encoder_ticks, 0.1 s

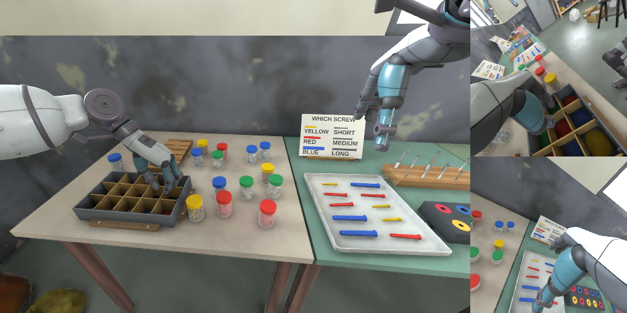R joints 138 47 -73 121 75 -97 70, 670 -116 306, 0 0 -100, 100 0 0, 119, tips 21 -14 152, 30 130 154, 6 130 155. L joints -26 98 60 113 124 -64 -57, 588 374 74, -2 -1 -100, -19 98 0, 17, tips 21 -39 152, 33 -76 154, 9 -77 154. Torso joints 286. Camera 260 29 455, 79 27 -55, 32 -95 0
3624,2583,1221,3421,2906,940,2847,119,21,-14,152,30,130,154,6,130,155,1748,3161,2731,3336,3454,1315,1396,17,21,-39,152,33,-76,154,9,-77,154,286

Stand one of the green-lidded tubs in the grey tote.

3623,2583,1221,3420,2905,940,2847,119,21,-14,152,30,130,154,6,130,155,1764,3163,2737,3334,3461,1298,1407,17,21,-39,153,34,-76,154,9,-77,154,286
